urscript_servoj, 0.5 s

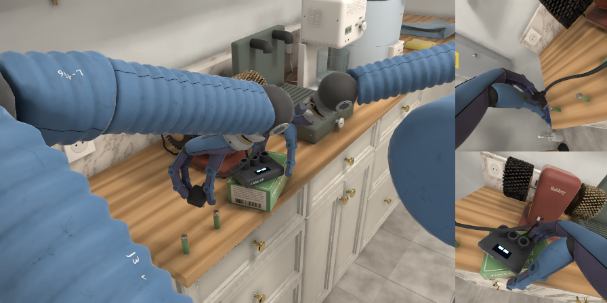R joints -3 108 14 134 75 -44 84, 585 -347 86, 8 43 -90, 97 -24 -2, 103, tips 15 -18 141, 23 100 142, 6 100 142, -10 110 136. L joints 136 9 -107 115 83 -97 114, 582 -93 143, 10 26 -96, -94 -28 -17, 38, tips 15 -16 145, 23 -68 143, 6 -69 142, -11 -63 137. Torso joints 231. Camera 90 355 636, 58 -63 -52, -76 -65 -5
servoj([-0.0574, 1.8823, 0.2466, 2.3301, 1.3071, -0.7639, 1.4589]) # right
rq_move(29) # right
set_thumb([0.015, -0.018, 0.141]) # right
set_index([0.023, 0.100, 0.142]) # right
set_middle([0.006, 0.100, 0.142]) # right
set_ring([-0.010, 0.110, 0.136]) # right
servoj([2.3740, 0.1536, -1.8745, 2.0154, 1.4408, -1.6998, 1.9846]) # left
rq_move(171) # left
set_thumb([0.015, -0.016, 0.145]) # left
set_index([0.023, -0.068, 0.143]) # left
set_middle([0.006, -0.069, 0.142]) # left
set_ring([-0.011, -0.063, 0.137]) # left
set_torso([0.231])

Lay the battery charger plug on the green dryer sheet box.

servoj([0.0540, 1.8038, 0.1885, 2.3297, 1.3353, -0.7984, 1.3239]) # right
rq_move(0) # right
set_thumb([0.015, -0.027, 0.139]) # right
set_index([0.023, 0.111, 0.142]) # right
set_middle([0.006, 0.111, 0.142]) # right
set_ring([-0.011, 0.114, 0.138]) # right
servoj([2.3746, 0.1534, -1.8736, 2.0159, 1.4414, -1.7004, 1.9857]) # left
rq_move(204) # left
set_thumb([0.015, -0.030, 0.146]) # left
set_index([0.022, -0.056, 0.140]) # left
set_middle([0.006, -0.062, 0.140]) # left
set_ring([-0.011, -0.062, 0.137]) # left
